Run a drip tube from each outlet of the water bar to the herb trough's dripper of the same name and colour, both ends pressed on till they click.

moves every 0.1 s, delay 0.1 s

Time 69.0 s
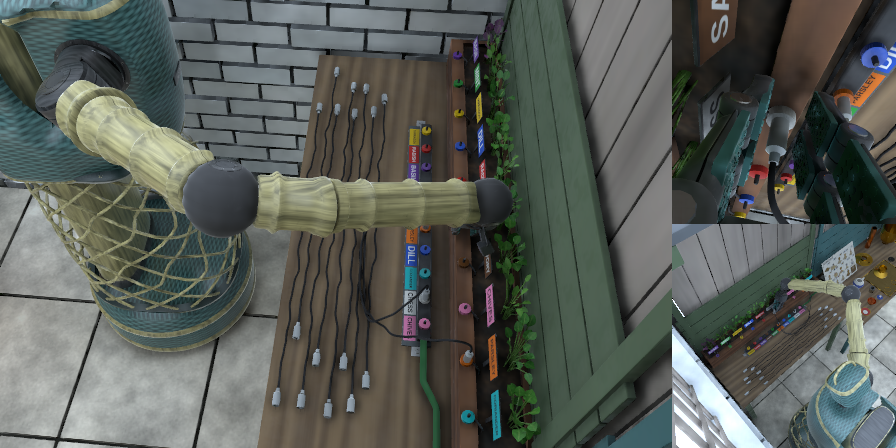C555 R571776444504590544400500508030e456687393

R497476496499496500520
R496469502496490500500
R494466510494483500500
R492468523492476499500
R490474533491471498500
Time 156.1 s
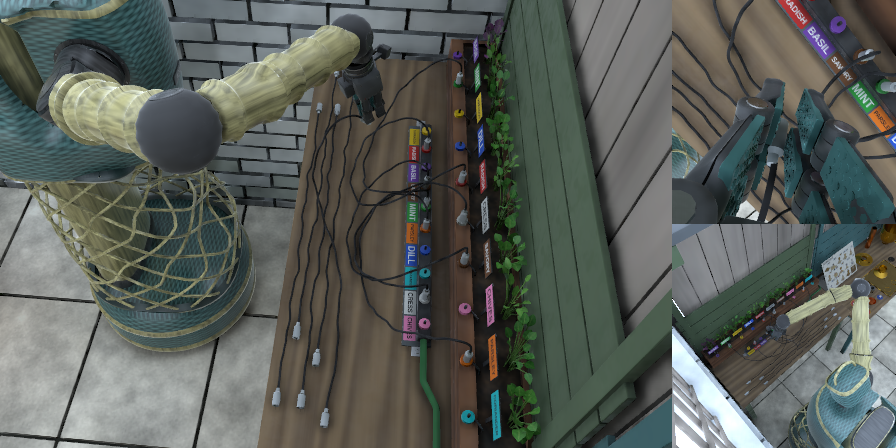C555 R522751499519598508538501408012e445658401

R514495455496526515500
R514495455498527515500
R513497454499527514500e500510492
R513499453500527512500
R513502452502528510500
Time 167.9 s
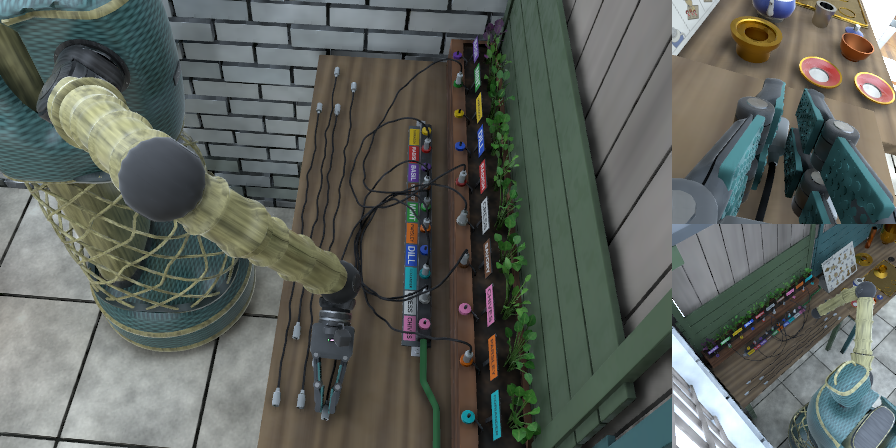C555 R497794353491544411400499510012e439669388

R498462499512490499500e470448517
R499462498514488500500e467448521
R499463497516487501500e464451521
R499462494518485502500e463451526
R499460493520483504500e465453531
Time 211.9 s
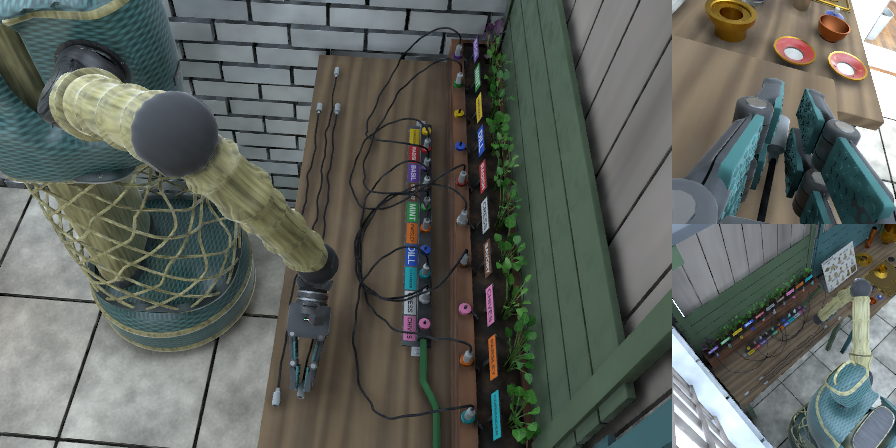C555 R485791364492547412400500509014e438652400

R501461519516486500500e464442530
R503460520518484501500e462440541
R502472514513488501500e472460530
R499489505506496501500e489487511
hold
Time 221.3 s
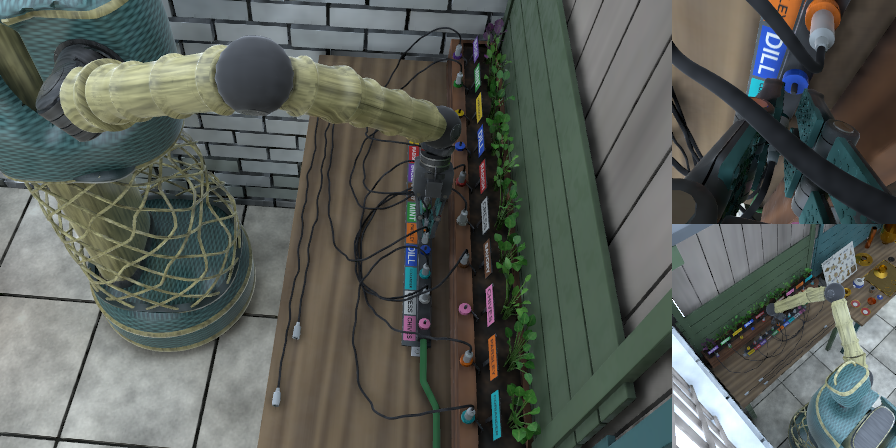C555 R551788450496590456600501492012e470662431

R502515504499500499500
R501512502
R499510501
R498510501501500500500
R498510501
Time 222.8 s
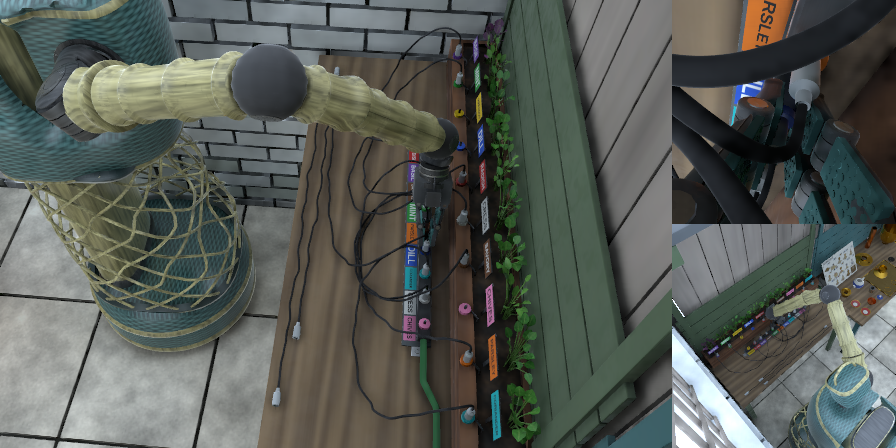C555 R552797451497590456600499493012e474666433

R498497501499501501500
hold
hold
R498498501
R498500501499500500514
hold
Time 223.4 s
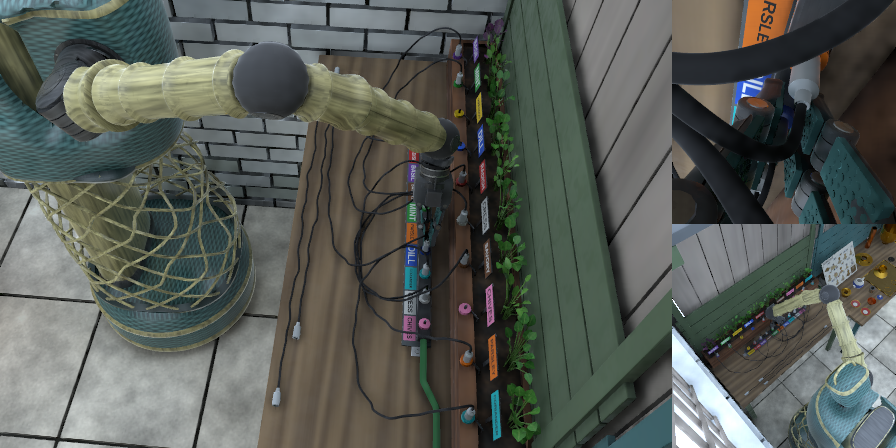C555 R552797451497590456600500492012e474666433

hold
hold
R499499501
R499495503
R499489506
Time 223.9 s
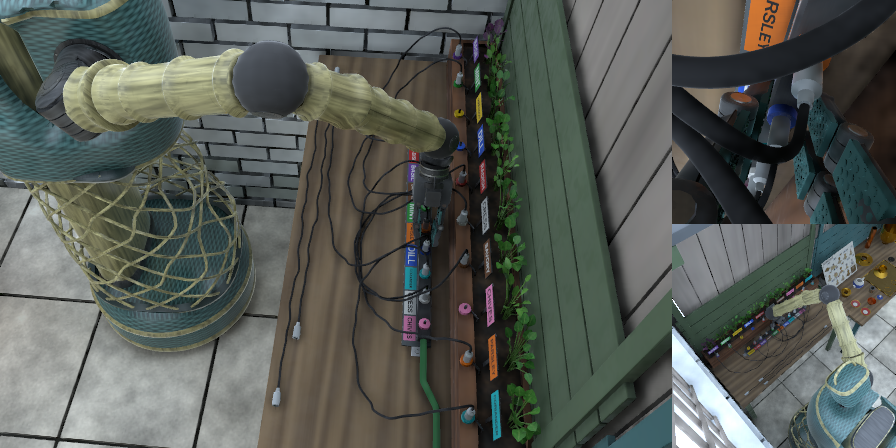C555 R552796451497590456600500492027e474665433

R500480510
R501470514500500500508
R501461517
R501453519500500500510
R500447519
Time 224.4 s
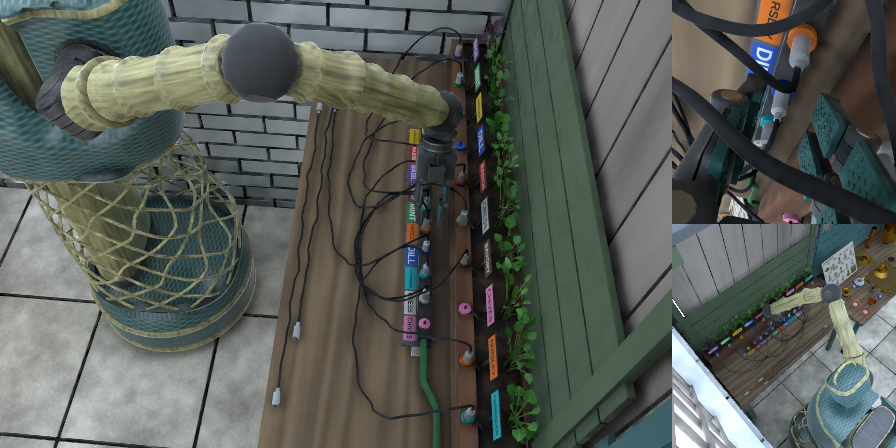C555 R553780457497590456600500492038e470659435

R501443519500501500506e486477508
R501440519e485476510
R500439519
R496443521502500500500
R491451524505500500500
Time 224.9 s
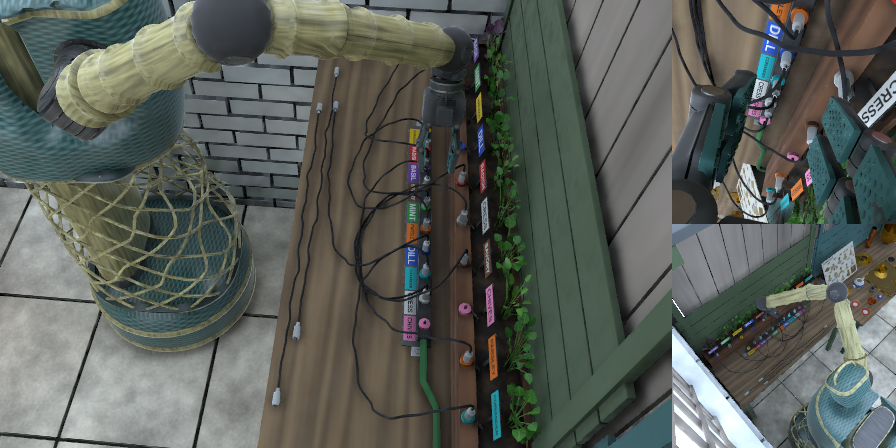C555 R553748468497590456600499492049e461644439

R482467530509500500500
R474482537513500499500
R467496542516500499500
R462504545518501499500e486501475
R461509546519501499500e487504474
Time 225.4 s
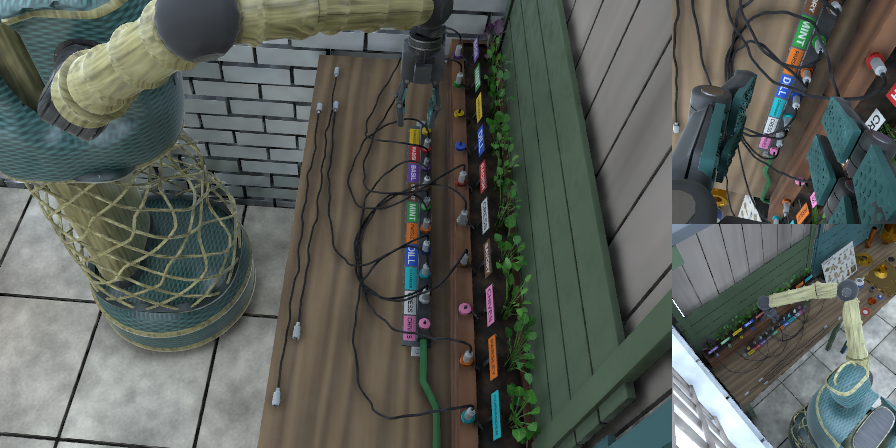C555 R538736489499598481600500492049e449637431

R461511547519500499500e489508473
R461513547520500499500e492512473
R462514547520501499500e495515473
R466518547521501498500e501520473
R469524547522500498500e506525474
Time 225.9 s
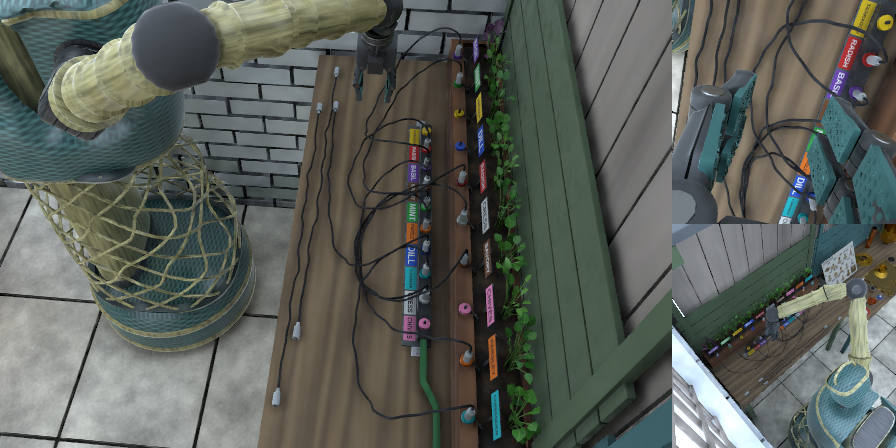C555 R519741512502599512600499491049e445640421

R473529546523500499500e511531475
R476533546524500499500
R478535546524500498500
R479537545524501498500
R482539542524501498500
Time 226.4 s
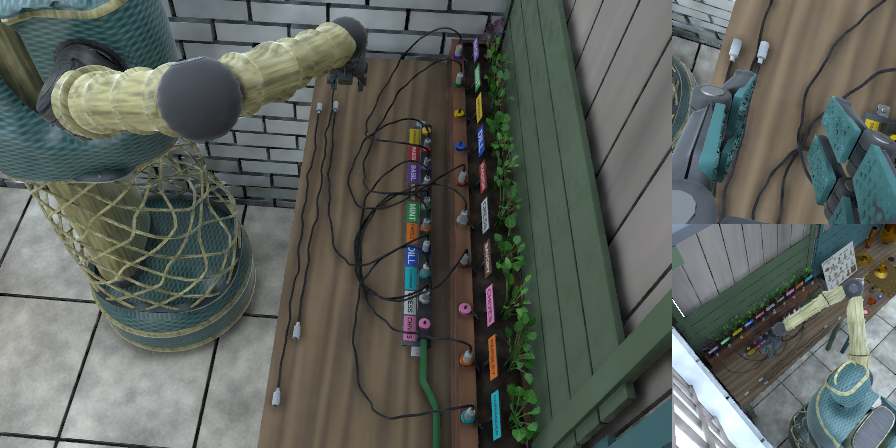C555 R505759539505583555600500491049e454658411

R485541537524500498500e526557484
R490539526520500498500e522558483
R494535517517500499500e518565481
R496533514516500499500e514572477
R497531512514501499500e509577476
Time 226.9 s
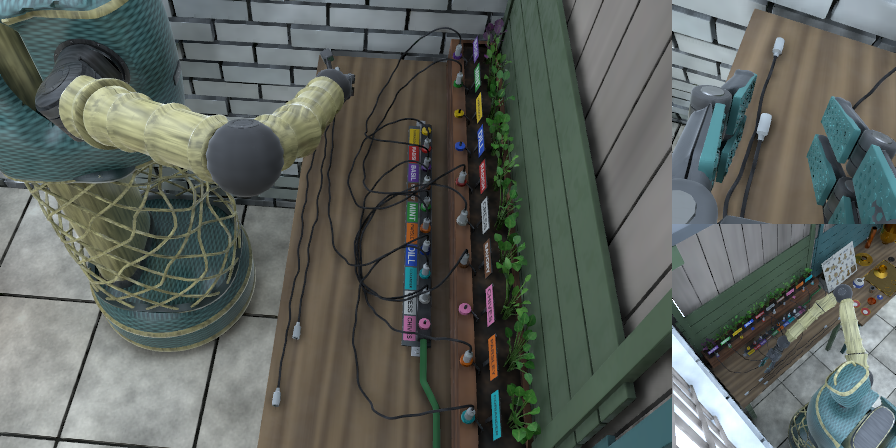C555 R501778552506559581600500492049e466687405

R498529510512501499500e503579475
R499527508511500498500e498577477
R499523506509500499500e494569480
R499517505507500500500e492558484
R499509503
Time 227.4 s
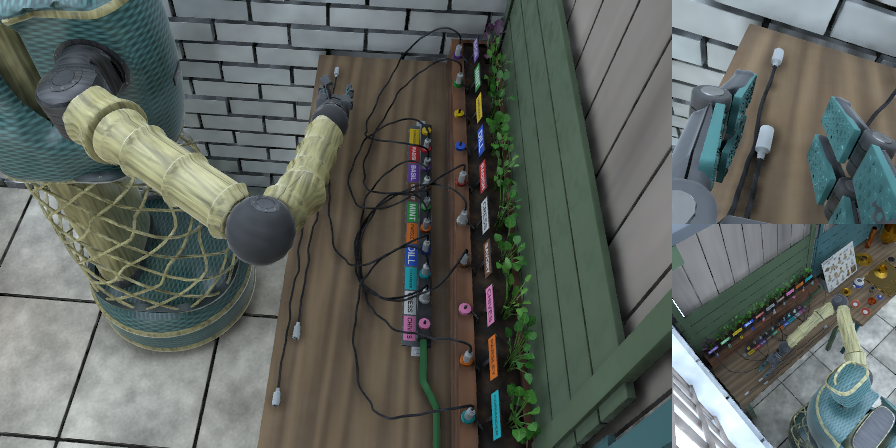C555 R501790555507543590600501492049e467720397

R498504502501501499500e495517494
Re496509495
R499501501500500500500
R499500501
hold
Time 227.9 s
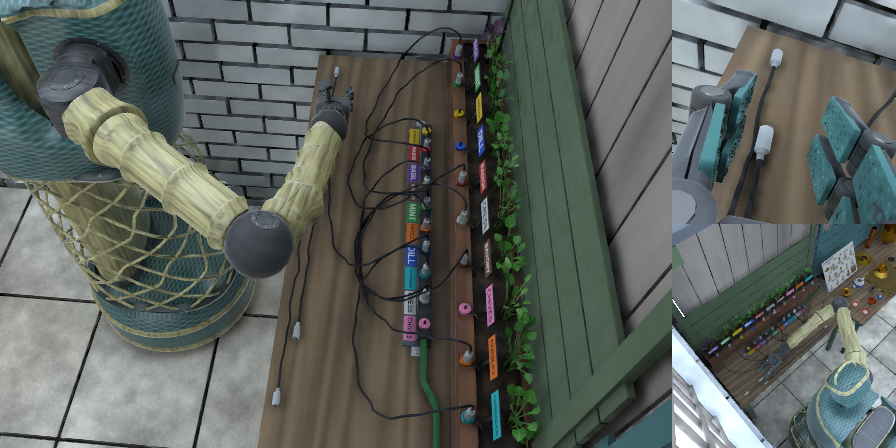C555 R501791556508542590600500491049e467724396

hold
hold
R499501502
hold
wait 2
R498505505500500500473
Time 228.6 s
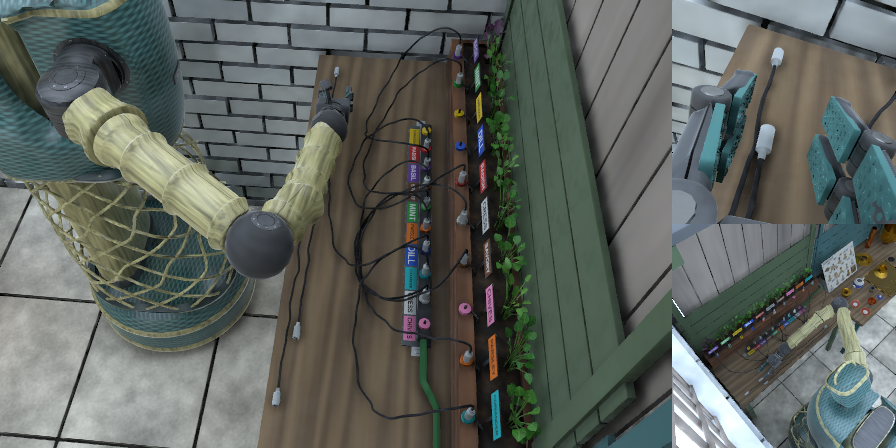C555 R501791556508542590600500491049e467724396

R498510509
R499517514
R499521516
R498519512
R499515506
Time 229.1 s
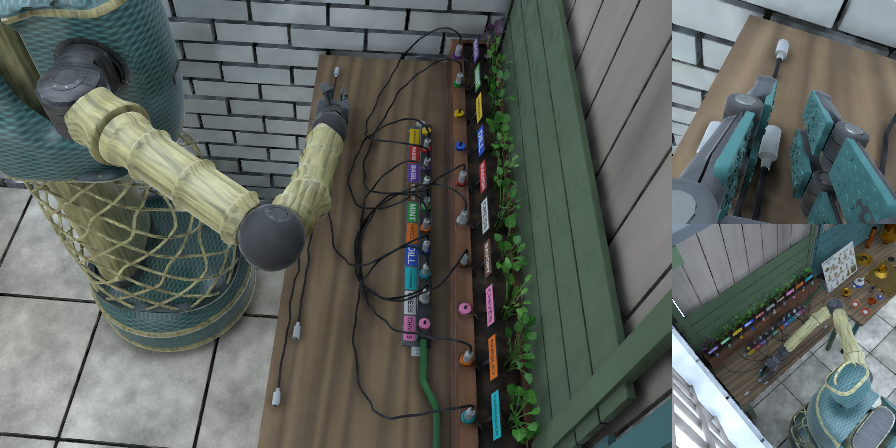C555 R500799561507542590600501492022e471726402

R499510502
R499507502
hold
R498502502
R498502502499500500477
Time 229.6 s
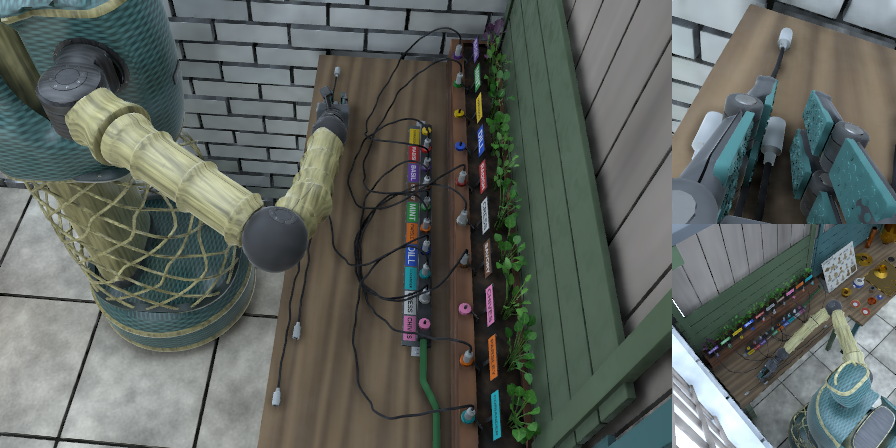C555 R501803562508542590600500491022e473730403

hold
hold
hold
hold
hold
R499498500
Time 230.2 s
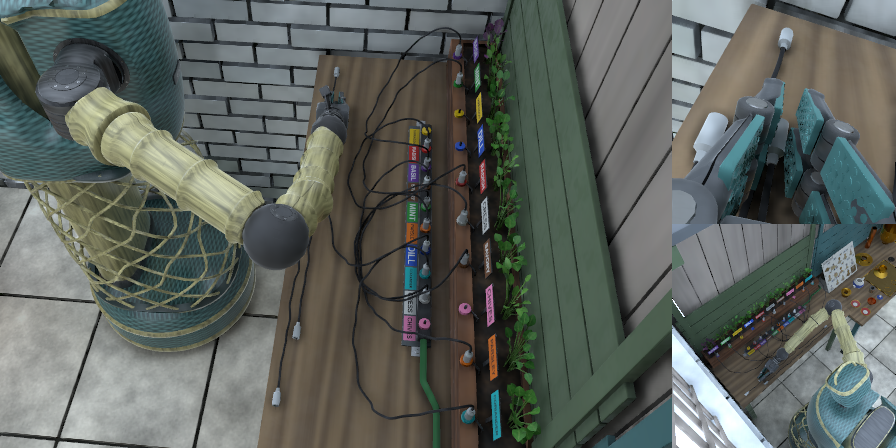C555 R500803562507543590600501491013e473729404

R499492499
R499482498
R499475497499501499500
R499476497497502500500
R498479498495504501500
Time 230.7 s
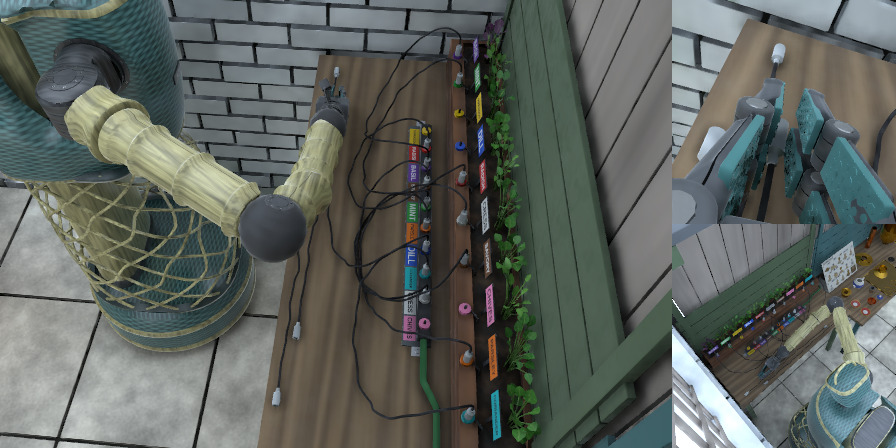C555 R501793560509544589599500490013e473715404

R499480498495504501500e501437517
R499480498494504500500e497443516
R499481498493505501500e495443520
R499481497492507502500e493431530
R499481498492507502500e489429535
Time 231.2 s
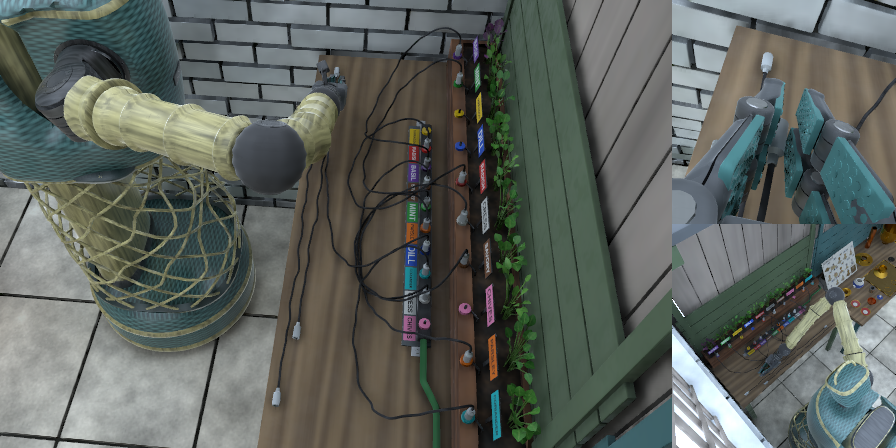C555 R501783558516554583598501480013e472679418

R499481499491507502500e486434536
R500482498491507502500e482440535
R501481497491508502500e478441538
R500478496489509503500
R500474497487510504500
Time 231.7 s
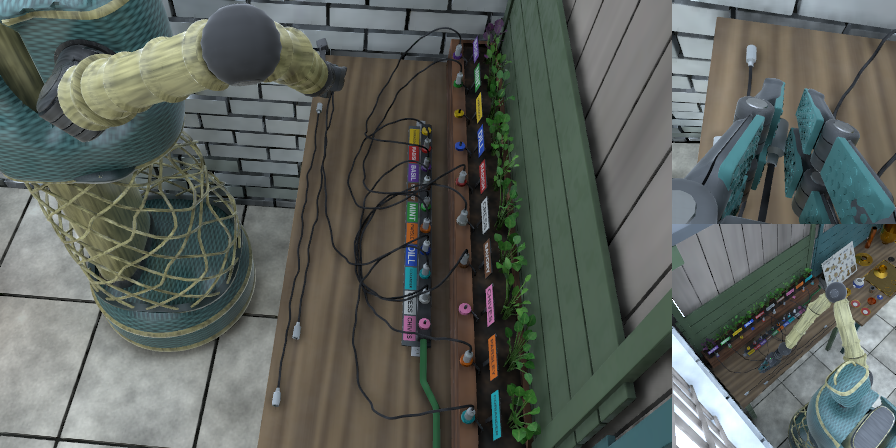C555 R501773556524566571595501467013e464651435

R501473497487511505500
R503472495486514507500
R506470493485518508500
R509472491485520510500e453460555
R513477489485523511500e467476541
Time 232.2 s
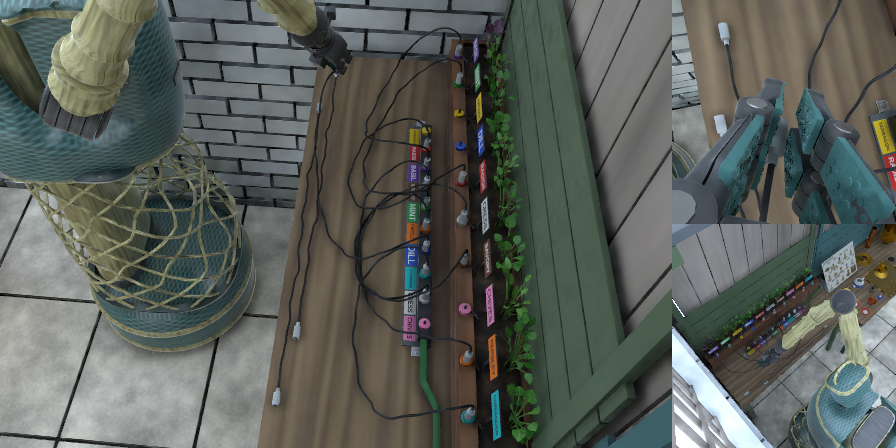C555 R503756552530586541580501440013e435614472

R518483485486526512500e483489529
R521489482489527512500e499499515
R522491482490527513500e513507501
R522492482491527514500e524514488
R523493481493527514500e531519477
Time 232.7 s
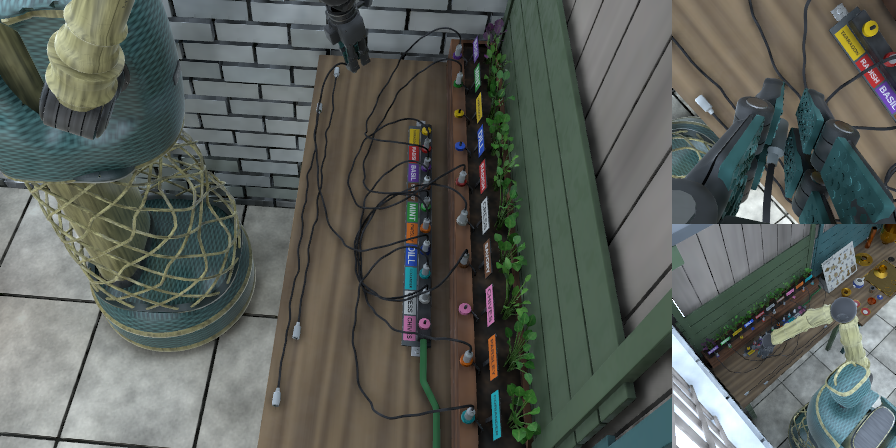C555 R515748542519598509540501408013e434613479

R523494479495527514500e536525468
R524494478497527515500e539531461
R527496477498527514500e540537457
R530498476500528513500e539541456
R534501476501529511500e537544456
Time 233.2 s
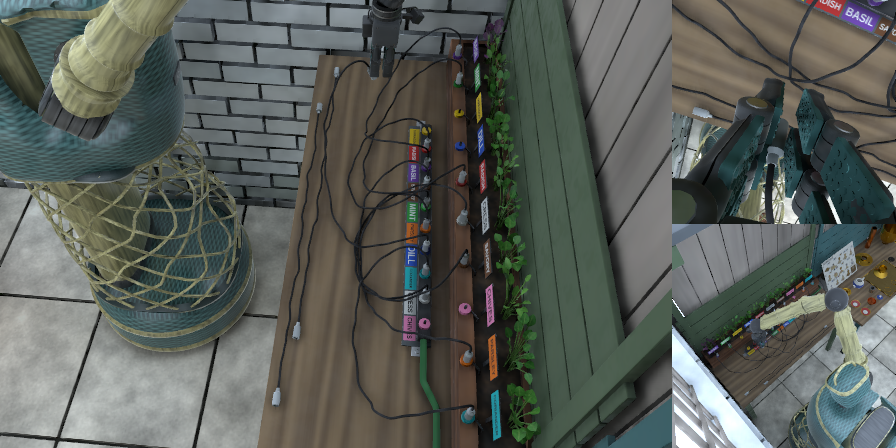C555 R530745529494600501489500401013e454629459

R538503474502529509500e535548456
R541505473502529508500e530546462
R542505473503530507500e525544468
R541505474504530506500e521543470
R539506475505530505500e517541472
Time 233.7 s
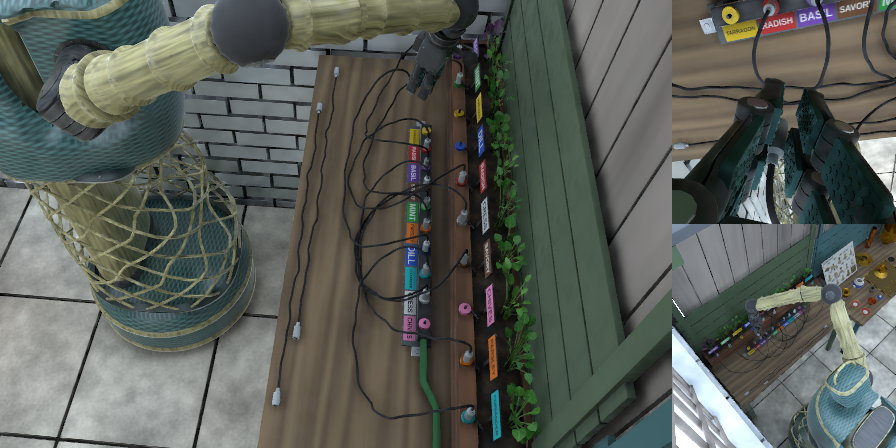C555 R550746516482598512441499419013e467649443

R538507477506530504500e515542472
R536510481506530504500e513537478
R534513485506530503500e511536480
R529515492506529502500e507536478
R523519496506528501500e505533479
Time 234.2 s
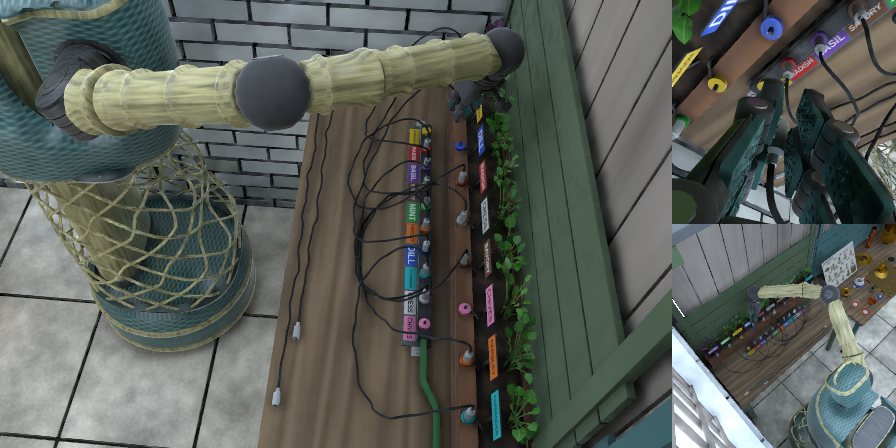C555 R572752504488593535405499470013e475673428

R517521498505526500500
R509521501504522499500
R503516502502517498500
R499511502501511499500
R498507502500506500500
